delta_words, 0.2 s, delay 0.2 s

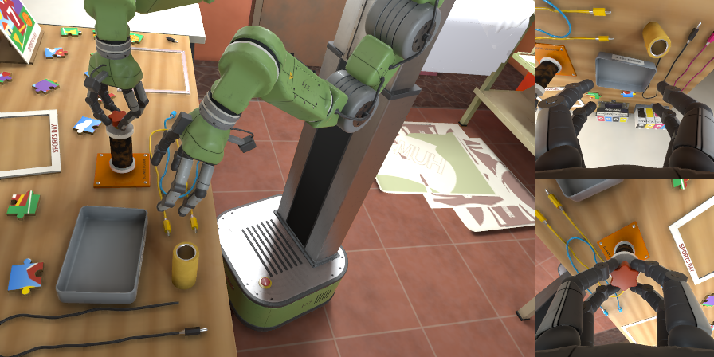R -209 552 701, 0 100 0, -97 0 23, 16, tips 20 -15 145, 18 16 145, -18 14 145, -18 -14 144. L -71 508 491, -41 91 -11, 28 0 -96, 88, tips 18 52 147, 18 -52 147, -18 -52 147, -18 52 147. Base. Camera 706, 13 68 72, 98 -18 0

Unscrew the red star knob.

R left 1 up 1 ccw 1 close 1t499493501i500504500m500506501r500494501 L right 0 open 1t500500500i500500500m500500500r500500500 B500500500
